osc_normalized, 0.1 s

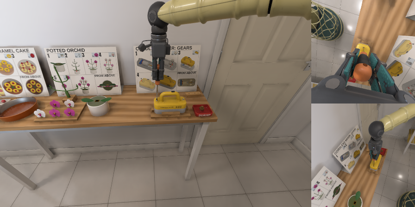R 716 94 238, 0 2 -100, 98 20 0, 30. Camera 135 12 515, 78 12 -61, 15 -99 0

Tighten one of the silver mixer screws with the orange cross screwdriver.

[0.003, 0.006, 0.000, -0.001, 0.003, -0.337, 0.62]
